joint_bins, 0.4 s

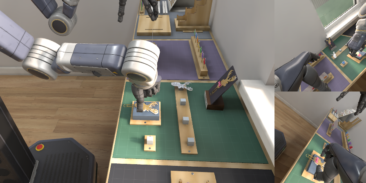R joints -20 39 53 76 5 -109 -101, 499 -183 36, 0 -3 -100, 20 98 -2, 18, tips 17 23 106, 17 69 108, 7 43 73, -10 40 64, -22 40 57. L joints -1 33 -14 107 18 -95 5, 512 52 208, 7 -17 -98, -92 36 -13, 96, tips 15 12 123, 21 -106 124, 4 -106 125, -13 -107 122, -28 -104 102. Torso joints 620. Camera 457 -671 475, 5 78 -63, 100 -9 -3

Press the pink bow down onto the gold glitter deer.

109 104 138 166 146 146 105 46 128 128 128 128 128 128 128 128 128 128 129 129 128 128 129 128 129 128 128 128 128 128 255 128 128 128 128 128 128 128 128 128 128 128 128 128 128 128 127
